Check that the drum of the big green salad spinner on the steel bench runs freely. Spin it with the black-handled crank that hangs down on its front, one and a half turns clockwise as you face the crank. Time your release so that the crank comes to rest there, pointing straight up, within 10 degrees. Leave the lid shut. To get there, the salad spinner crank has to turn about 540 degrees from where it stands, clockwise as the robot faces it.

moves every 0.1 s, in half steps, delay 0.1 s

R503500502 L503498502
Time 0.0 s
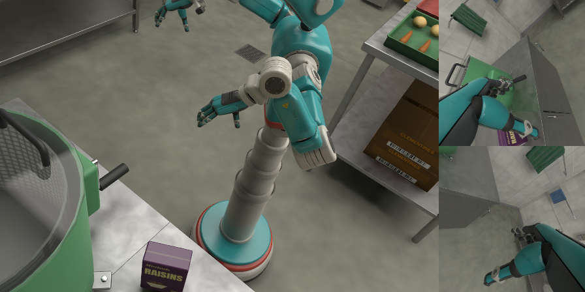C546 R492634480500600500400500506063t510492581i514569582m503570583r492570580l481569568e532619525 L523636397500600500600500494064t510508581i514431582m503430583r492430580l481431568e576639390

L503500500
L503502492499500504500
L504508478498498509500
L505516461495498514500e516526502
L504528445494498518500e515540504
R503498502 L503542437492498521500e515552506
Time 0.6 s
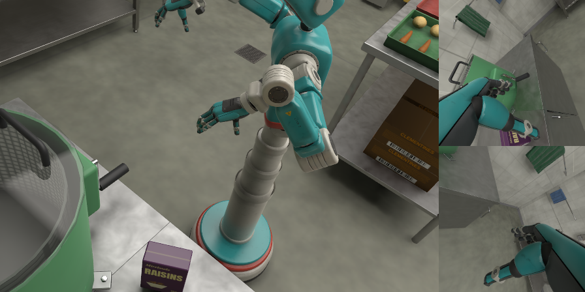C546 R492634480500600500400500506063t510492581i514569582m503570583r492570580l481569568e532619525 L523639388491600498599509495064t510508581i514431582m503430583r492430580l481431568e579644390

L497558438490500523500e513564512
L488576443489504524500e503576520
L473588457486508525500e488582526
L454596478483514522500e473584535
L435596503480520523500e456578542
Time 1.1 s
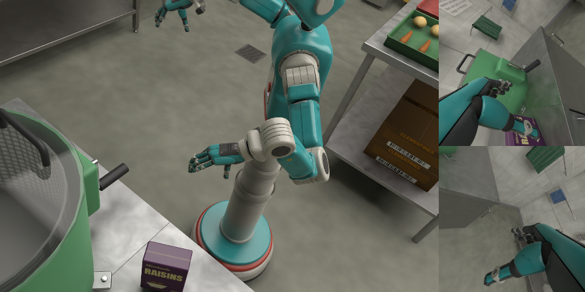C546 R492634480500600500400500506063t510492581i514569582m503570583r492570580l481569568e532619525 L517660375470595488595528487064t510508581i514431582m503430583r492430580l481431568e579664396

L416584532478526523500e443570549
L405566556475530524500e432558554
L400544572473530522500e429542554
L404522580473530522500e431528551
L417504577476526522500e438516546
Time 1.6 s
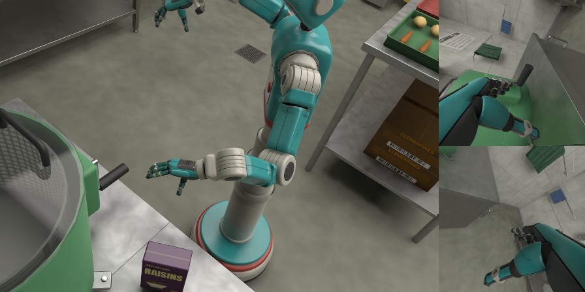C546 R492634480500600500400500506063t510492581i514569582m503570583r492570580l481569568e532619525 L491675388448583479581540457064t510508581i514431582m503430583r492430580l481431568e563678410

L435492566480520520500e449508537
L459490547485514514500e466502525
L482494527492508507500
L497496510
hold
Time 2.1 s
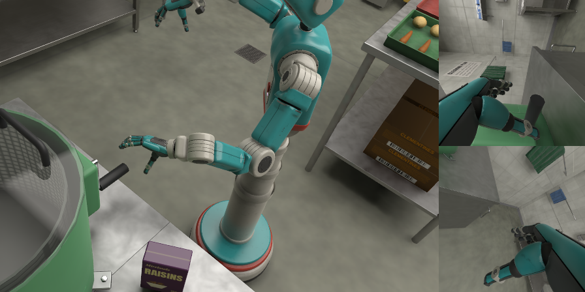C546 R492634480500600500400500506063t510492581i514569582m503570583r492570580l481569568e532619525 L480674399437574477571542444064t510508581i514431582m503430583r492430580l481431568e556680415

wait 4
L506496502
hold
hold
hold
L496508499t500495501i500505501m500505500r500505500l500503502
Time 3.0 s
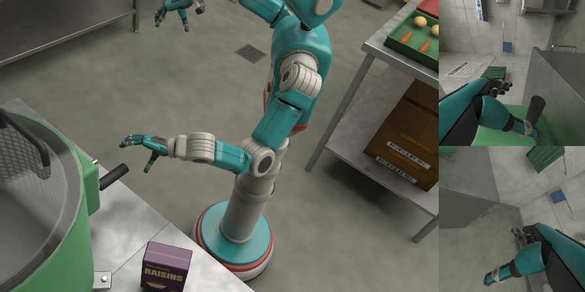C546 R492634480500600500400500506063t510492581i514569582m503570583r492570580l481569568e532619525 L481674399437575477571542444064t510508581i514431582m503430583r492430580l481431568e556680415

L488520496
L480530493t500494500i500506500m500505500r500505500l500504502
L474534491t500495500i500504500m500505500r500505500l500504502
L472534491t500496500i500504500m500505500r500505500
L474532491t500495500i500504500m500505500r500505500l500503501
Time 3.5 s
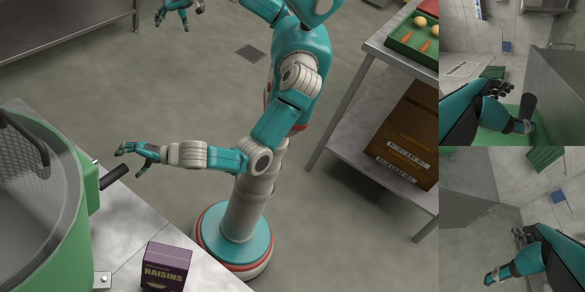C546 R492634480500600500400500506063t510492581i514569582m503570583r492570580l481569568e532619525 L476680396437575477571542444053t510500582i514438583m503437583r492437580l481436570e553679416

L479526494t500495500i500504500m500505500r500505500l501504501
L484520495t500496500i500504500m500505500r500505500
L488516496t500495500i500504500m500505500r500505500l500508501
L491514498t500496500i500504500m500505500r500505500
L493510500t500496500i500504500m500505500r500505500l500506500
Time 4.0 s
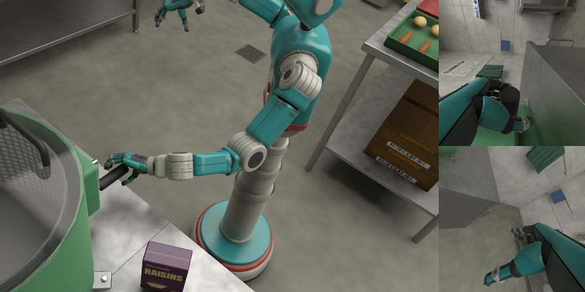C546 R492634480500600500400500506063t510492581i514569582m503570583r492570580l481569568e532619525 L470687394437574477571542444038t510493582i514445583m503446583r492446580l482446572e549676417

L496508499t500496500i500505500m500505500r500505500l500505500
L497504500t500496500i500505500m500505500r500505500l500505500
Lt500496500i500505500m500505500r500505500l500505500
L502500501t500496500i500506500m500505500r500505500l500505500
Lt500496500i500506500m500505500r500505500l500503500
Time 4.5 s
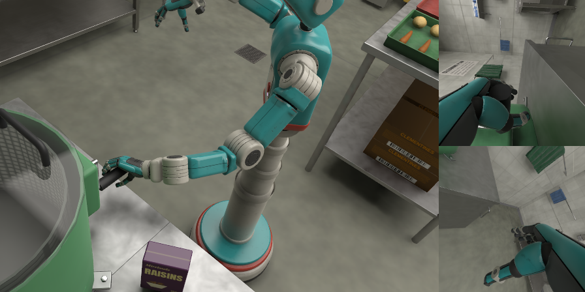C546 R492634480500600500400500506063t510492581i514569582m503570583r492570580l481569568e532619525 L468689394437574477571542444026t510488582i514452583m503453583r492453580l482452572e547675417

Lt500495500i500506500m500505500r500505500l500499500
Lt500495500i500506500m500505500r500505500
L503498502t500495500i500506500m500505500r500505500
Lt500495500i500506500m500505500r500505500l500501500
Lt500495500i500501500m500505500r500505500l500501500
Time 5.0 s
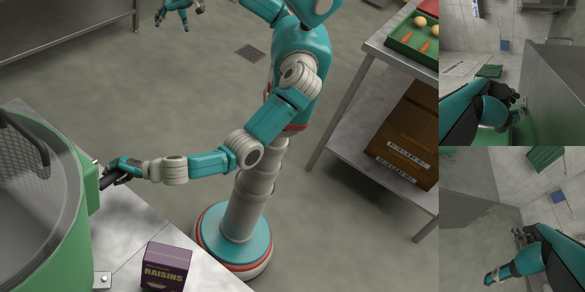C546 R492634480500600500400500506063t510492581i514569582m503570583r492570580l481569568e532619524 L468689394438575477571542444011t510481582i514461583m503460583r492460580l482451572e547675417

Lt500495500m500505500
Lt500495500m500505500r500500499
Lt500493498i500508498m500501499r500503499
Lt501486493i499513495m500502497r500504498l500501500
Lt502481490i499515493m500503497r501505498l500502500
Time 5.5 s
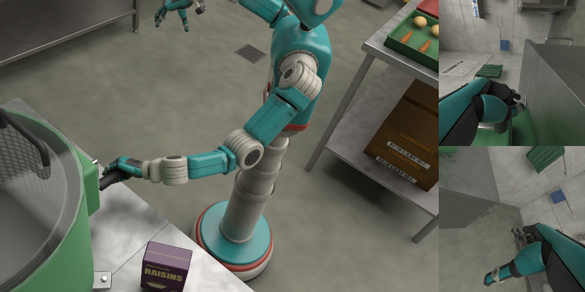C546 R492634480500600500400500506063t510492581i514569582m503570583r492570580l481569568e532619525 L468689394437575477571542444000t510474582i514464583m503466582r492462581l482452572e547675417

Lt502485492i499511495r501506497
L508496499
L516494495l500502500
L524492488t502488494
L533490480
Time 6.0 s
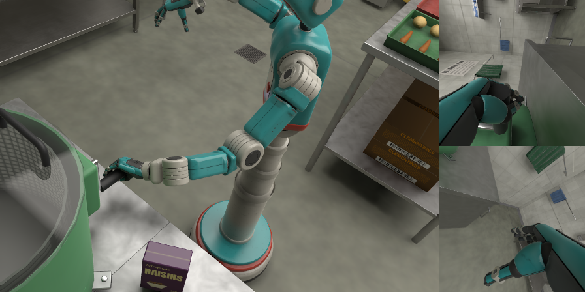C546 R492634480500600500400500506063t510492581i514569582m503570583r492570580l481569568e532619525 L469689393438575477571542444000t510470579i517468581m503468581r492464579l482453572e549676416

L542484474499500502500l501502500
L550476467t503489495
L552462464
L553446463
L548430466i496509495r500502499
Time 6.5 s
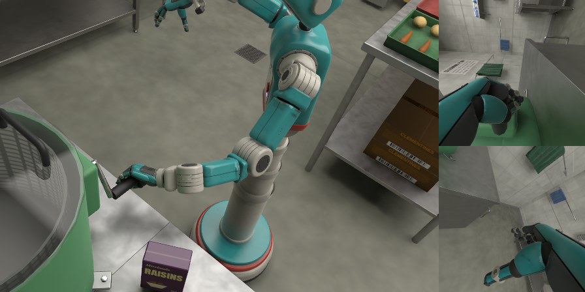C546 R492634480500600500400500506063t510492581i514569582m503570583r492570580l481569568e532619525 L479684385438575476572541444000t510469579i517469581m503468581r492466579l483454572e556675410

L540420473
L525412484
L511408496
L497406508t505489496i499509496l499502499
L481408518e463456492
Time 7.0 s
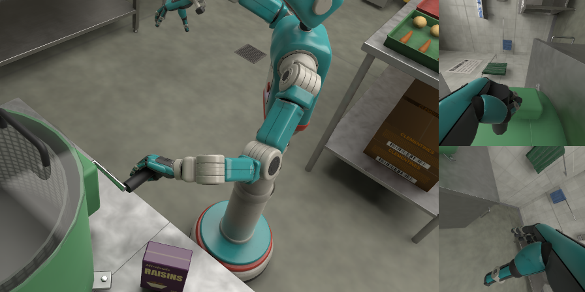C546 R493634480500600500400500506063t510492581i514569582m503570583r492570580l481569568e532619525 L485665380438575476572541444000t509470579i514468581m503468581r492466579l483454572e556668403

L467416530t506489495i499509496r500502499
L454428541t506487494m500502499l499501500
L444444551l498501500
L437460557l498502500
L431478561t505489495i497509495l499502500
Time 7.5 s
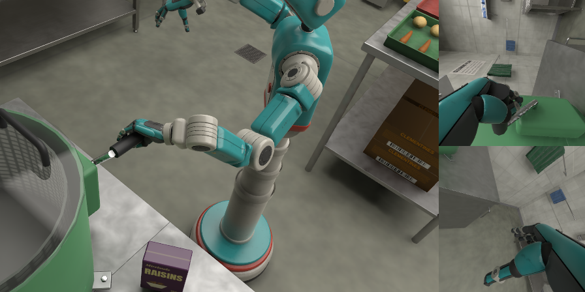C546 R493634480500600500400500506063t510492581i514569582m503570583r492570580l481569568e532619525 L473646389438575477571542444000t510470579i516469582m502469580r492466579l481454572e544657405

R502500504 L427498563
L429518561l500503500
L434538558i498508496m501502499
L443554549t506490496
L453568542
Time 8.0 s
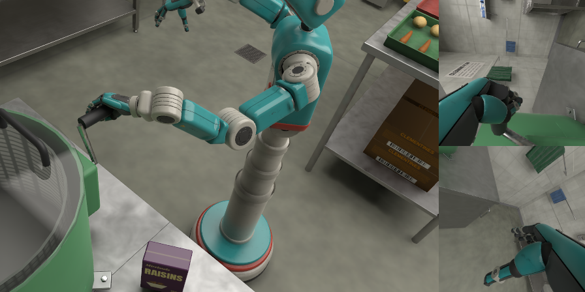C546 R492634481500600500400500507063t510492581i514569582m503570583r492570580l481569568e532619525 L456651403438575477571542443000t510470579i515469581m503468581r492466579l482455572e534654415

R504498501 L466580532t506490496r500501500
L479588522i498509495
L493592510t506490496l499503499
L508594499r500502499
L522590487t507490496
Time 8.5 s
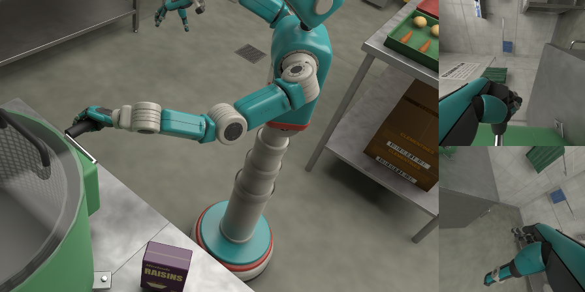C546 R492634481500600500400500506063t510492581i514569582m503570583r492570580l481569568e532619524 L450670408438575477571541443000t510470580i513467582m503468581r492466579l483455572e534660420

L537584478i500510495
L550574467t507489495l498502500
L560562457
L567544451r500501500
L573528447l498503500
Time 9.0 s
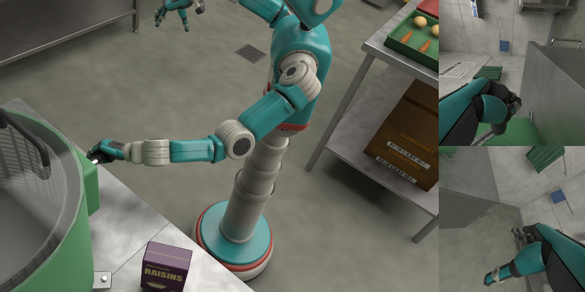C546 R492634481500600500400500506063t510492581i514569582m503570583r492570580l481569568e532619524 L460688400438575477571541443000t510470580i512466582m503469581r492466579l482455572e544671415

L577510445
L578490443t506490496r500503499
L574472445l498504499
L567454451
L559438459l497504499
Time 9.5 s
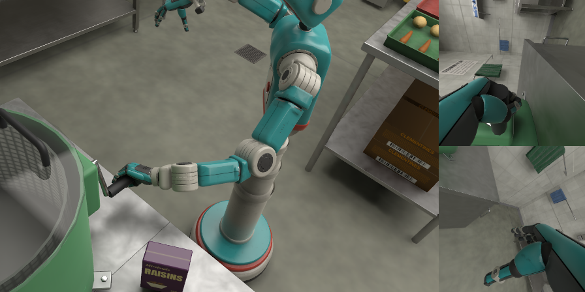C546 R492634481500600500400500506063t510492581i514569582m503570583r492570580l481569568e532619525 L479685385439575477572541443000t510470580i512466582m503469581r492466580l482455572e558673406

L548426466l497503499
L535414477r501504498
L521406488t505489495
L506404499
L490406513r500503498
